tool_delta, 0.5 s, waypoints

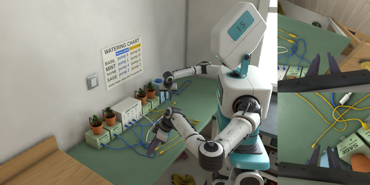R 184 878 1639, 4 91 40, -99 0 12, 28. L 8 800 939, -46 88 8, -19 -1 -98, 31. Base. Camera 955, -3 44 90, 100 6 0

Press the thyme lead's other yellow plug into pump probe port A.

R458449537523499550500 L500500500 B500500500
